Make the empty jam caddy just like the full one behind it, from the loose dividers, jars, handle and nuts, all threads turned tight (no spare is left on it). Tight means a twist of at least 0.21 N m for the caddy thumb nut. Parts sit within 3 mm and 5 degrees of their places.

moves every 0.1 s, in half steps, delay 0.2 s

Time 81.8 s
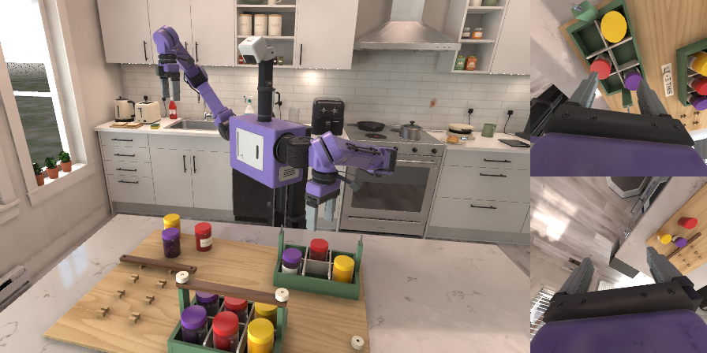C521 R406542571500600500561500421094e418524645 L534609448500600500425500434070e595579497

L365504534500534500500
L365508534500534500500
L367514533501532502500
L368522535501532502500
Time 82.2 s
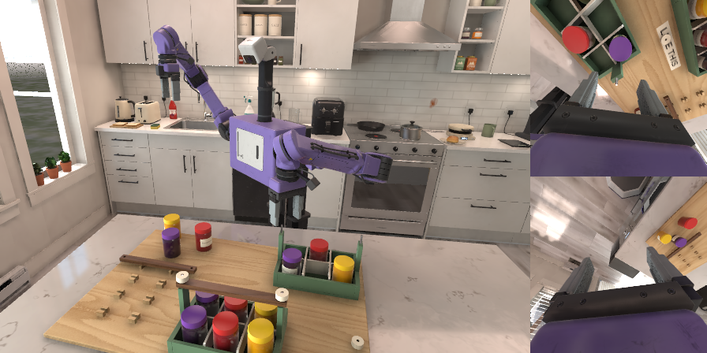C521 R406542571500600500561500421094e418524645 L510610454501600500413500451070e582580482

L369528534499532503500
L369530534499532503500
L370532531501532502500
L368532532501532502500
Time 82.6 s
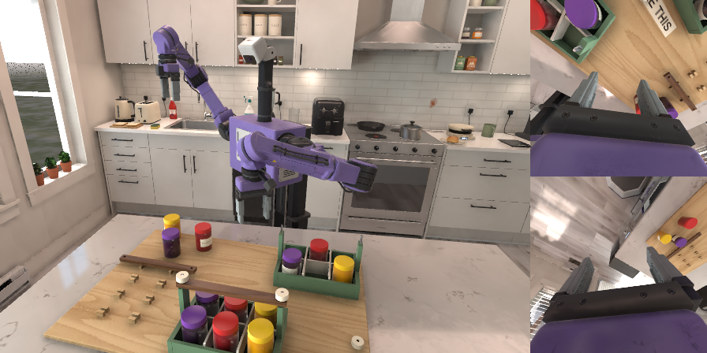C521 R406542571500600500561500421094e418524645 L487614460500600500405500469070e564582469

L368534532500532500500
L369534534498532501500e372518479
L368532532499532503500
L369534534501532502500
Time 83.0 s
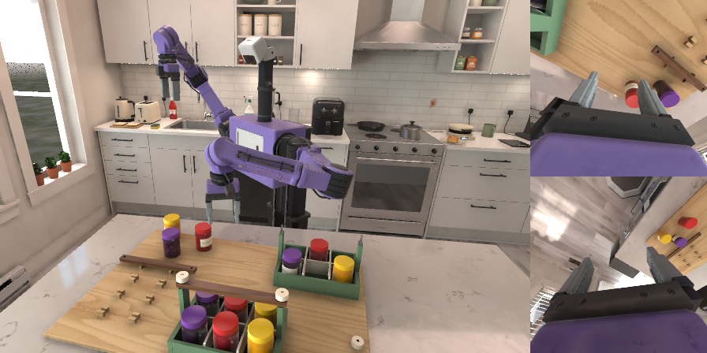C521 R406542571500600500561500421094e418524645 L464620465501600500401501488070e542584463

L371532533501532502500
L375532531499532503500
L390528526499528503500
L414522522499522503500
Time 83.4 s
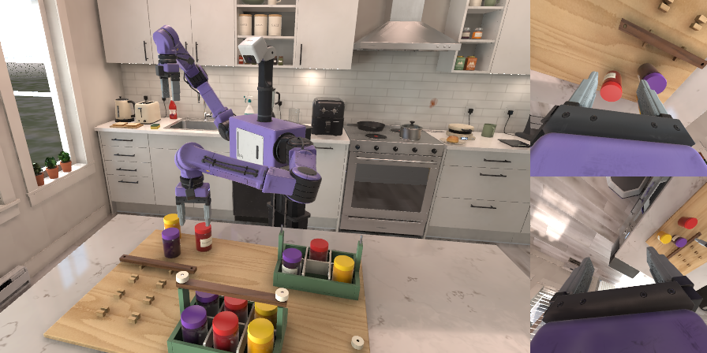C521 R406542571500600500561500421094e418524645 L441625471501600501400501508070e520586464

L442514515498514501500
L461510509499508503500
L479504503499504503500
hold
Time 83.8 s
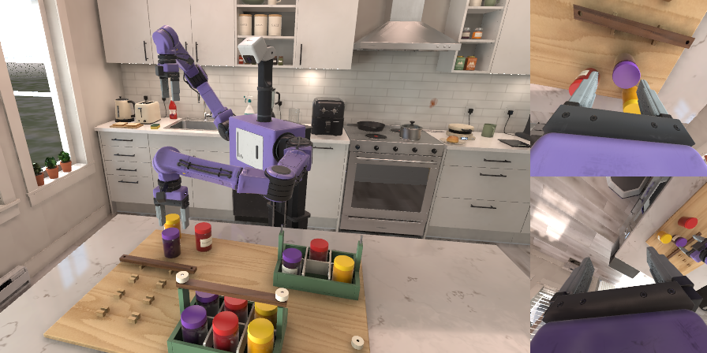C521 R406542571500600500561500421094e418524645 L426629475501600500402501521070e508586467

hold
L500500500
hold
hold
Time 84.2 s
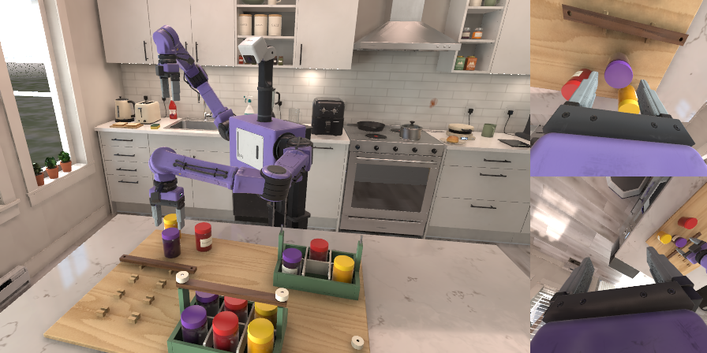C521 R406542571500600500561500421094e418524645 L424630475500600500402500522070e507587467

hold
L500516500
L499532498
L499544498
L499546498
L500538500
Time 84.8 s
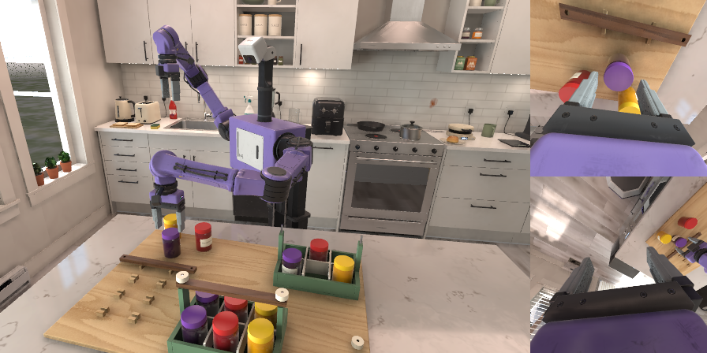C521 R406542571500600500561500421094e418524645 L424634475500600500402500522070e507589467

L501528502
L501514502
hold
hold
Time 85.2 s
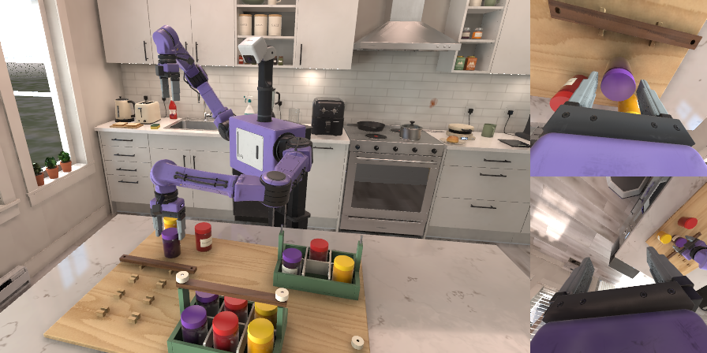C521 R406542571500600500561500421094e418524645 L424640475500600500402500522070e508592467

L500500500
L500500500500500500460
L500500500500500500460
L500500500500500500460
L500500500500500500490
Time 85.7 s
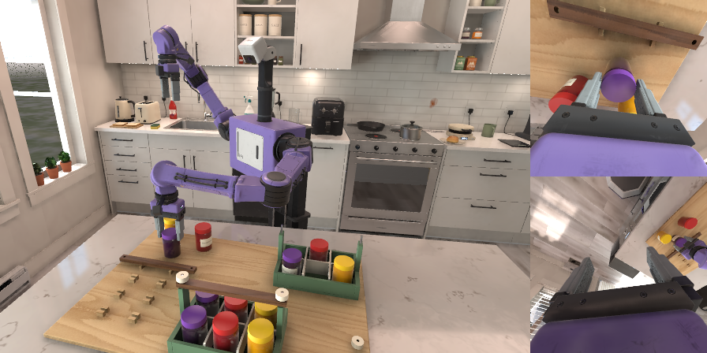C521 R406542571500600500561500421094e418524645 L424640475500600500402500522055e508592467

L500500500500500500490
L500500500500500500490
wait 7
L497500499
hold
hold
L500500500
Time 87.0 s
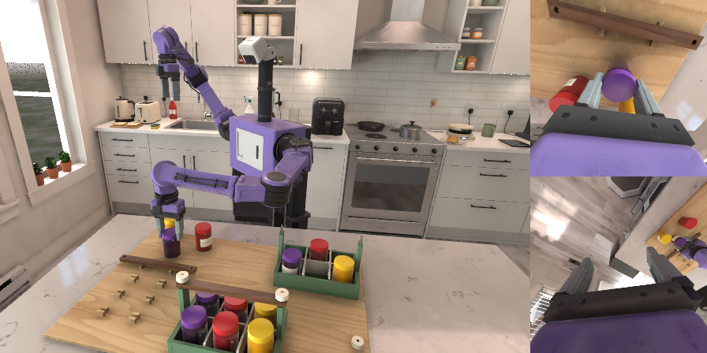C521 R406542571500600500561500421094e418524645 L424640475500600500402500522055e507592467

hold
L500496500
L502474499
L506446499499502498500e499476498
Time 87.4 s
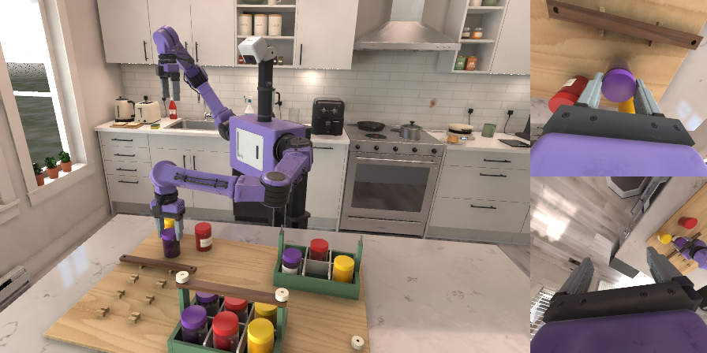C521 R406542571500600500561500421094e418524645 L424640475500600500402500522055e508592467

L520412498500506500500e512464493
L537392497500510500500
L557388495500512500500
L574396492500516500500
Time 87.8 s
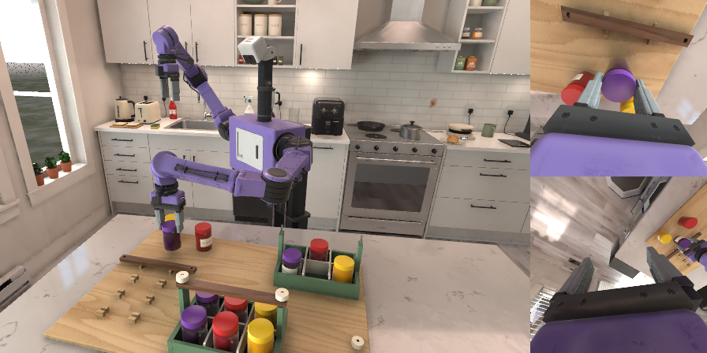C521 R406542571500600500561500421094e417524645 L427627474500600500403500525055e510586466

L593416490500520500500
L608434486500524500500
L619450486501526497500
L624458486501526497500
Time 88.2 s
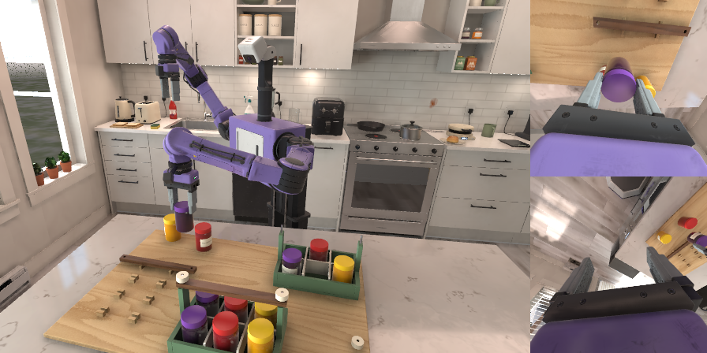C521 R406542571500600500561500421094e417524645 L442612473499600500407499536055e523578463

L624464486501528497500
L624464486502528499500
L624466486502528499500
L625464488500528500500
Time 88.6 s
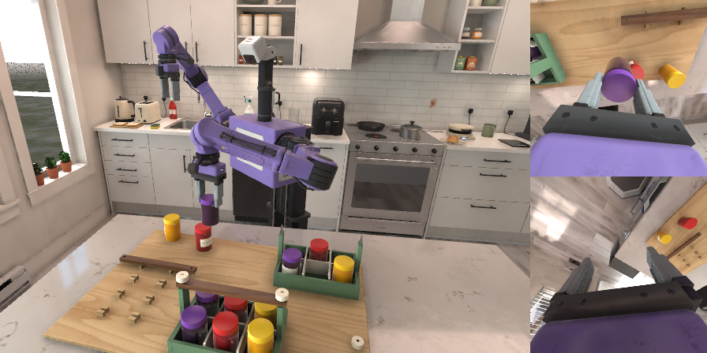C521 R406542571500600500561500421094e417524645 L464605470500600500414500551055e543575464

L625466488499528498500
L625466488499528498500
L624466486501526497500
L619466486502526499500
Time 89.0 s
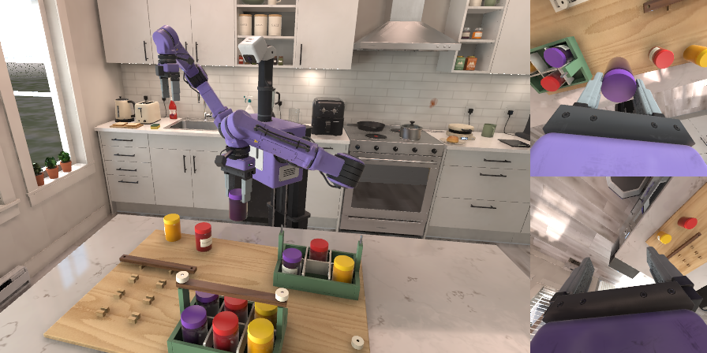C521 R406542571500600500561500421094e417524645 L486599468500600499424500565055e563577469

L602476489502522499500
L581486492500518500500
L568492493499516498500
L562494492499514498500
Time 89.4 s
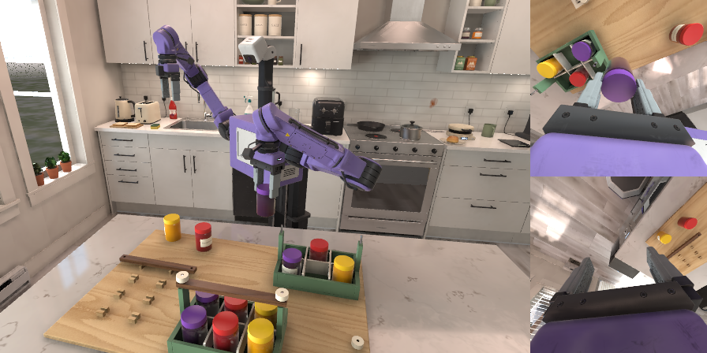C521 R406542571500600500561500421094e417524645 L505594466499600500434499575055e577581477

L568506493501516497500e558490556
L574522492502516499500e567500568
L572552493500516500500e566512575
L563580493500514500500
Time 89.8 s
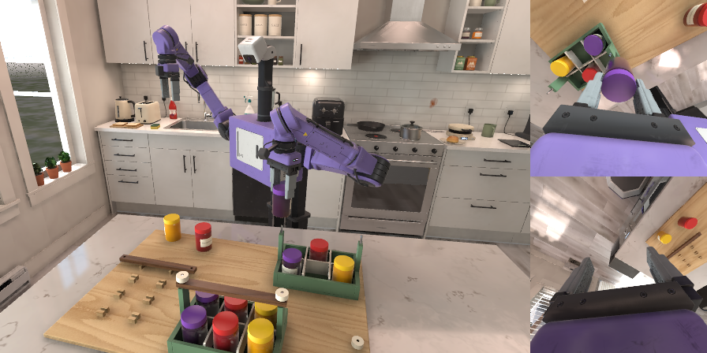C521 R406542571500600500561500421094e417524645 L517596464500600500441500581055e587580487

L539602496
L518608499
L503594501
L499572503
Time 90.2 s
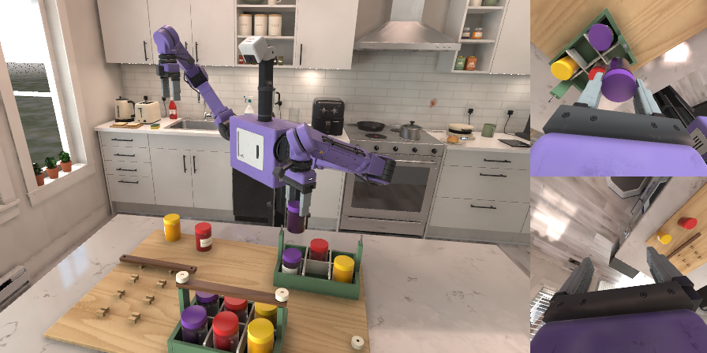C521 R406541571500600500561500421094e417524645 L525612463500600500447500584055e595586498

L499546503
L499530503
hold
L500506500
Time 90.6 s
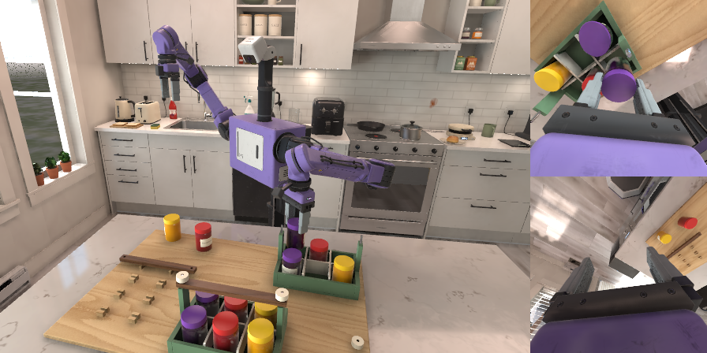C521 R406542571500600500561500421094e417524645 L525623463500600500446500584055e597590501

hold
hold
hold
hold
hold
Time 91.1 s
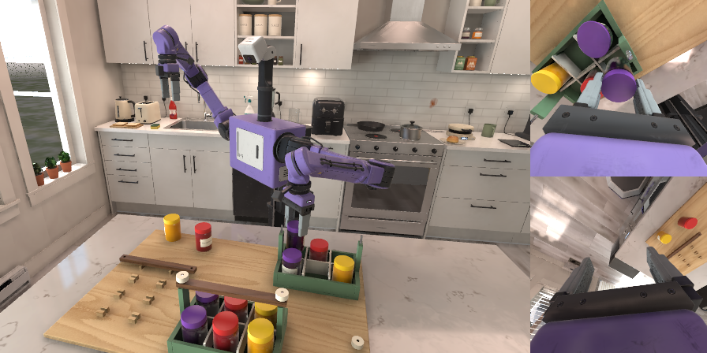C521 R406542571500600500561500421094e417524645 L525624463500600500446500584055e597590501

L499518503
L499538503
L502558503
L501562502
L501550502
L500534500
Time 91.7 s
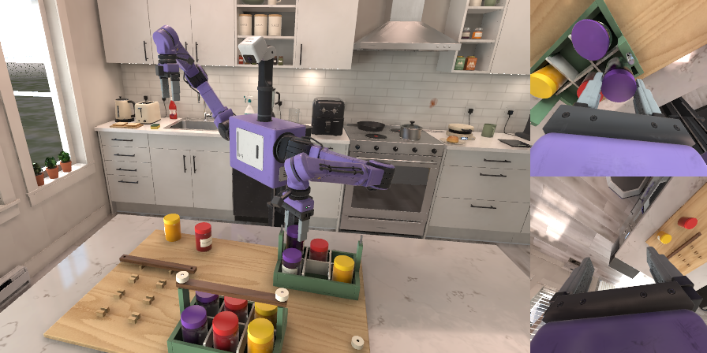C521 R406542571500600500561500421094e417524645 L525632463500600500446500584055e598592503

L501516502
L501506502501500502510
hold
hold
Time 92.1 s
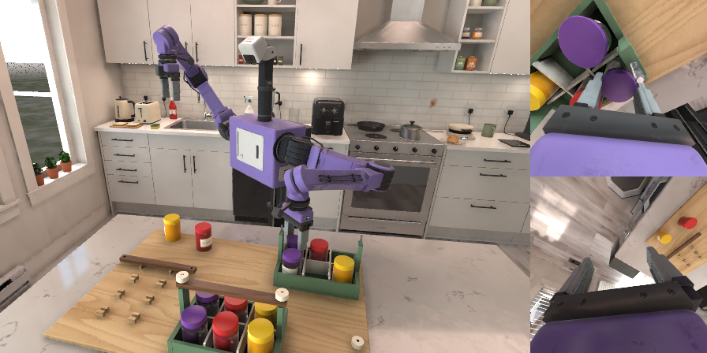C521 R406542571500600500561500421094e417524645 L525638463500600500447500584055e598593504

L498500501
hold
hold
L500500500
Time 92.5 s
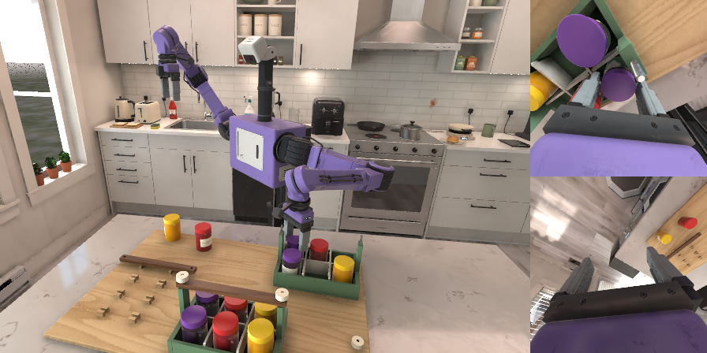C521 R406542571500600500561500421094e417524645 L525638463499600501446499584065e598593504

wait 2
L500476500
L498452501
L488420503499498498500
L474404508499496498500
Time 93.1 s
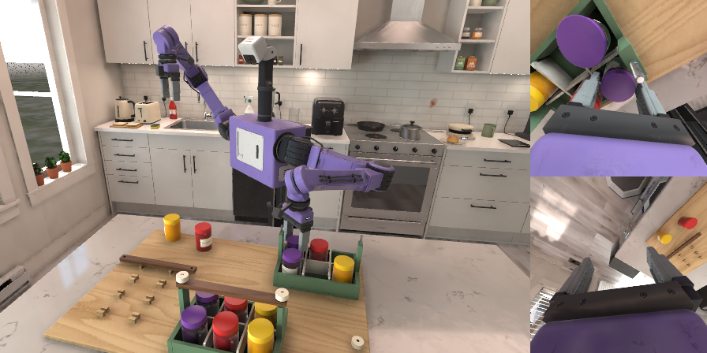C521 R406542571500600500561500421094e417524645 L525636463499600501446499584065e598593504

L456396512500492500500
L442400515500488500505
L424424521502486499500
L411452526502484499500
